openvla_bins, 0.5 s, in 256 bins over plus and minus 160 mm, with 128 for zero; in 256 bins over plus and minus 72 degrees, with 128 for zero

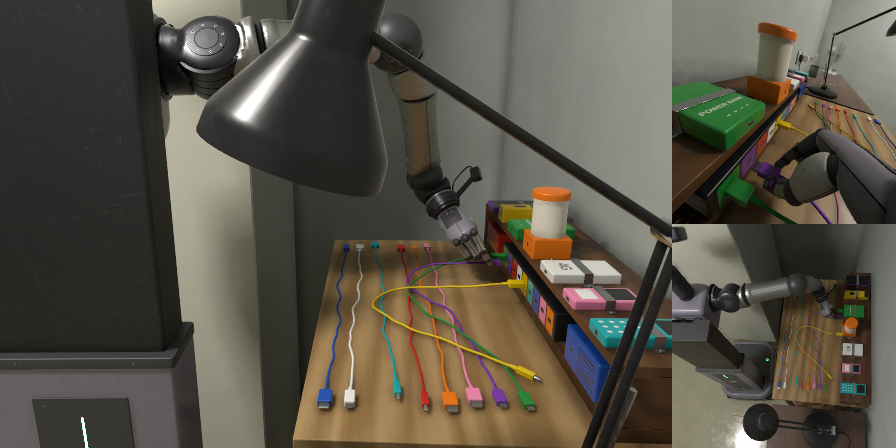R 277 65 1018, 59 79 17, -10 28 -96, 6, tips 13 26 104, 13 51 106, 5 38 53, -8 36 47. Base. Camera 392, -1 -96 -28

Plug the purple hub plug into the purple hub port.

133 128 125 126 128 128 0 128 128 128 128 128 128 128 128 128 128 128 128 128 128 128
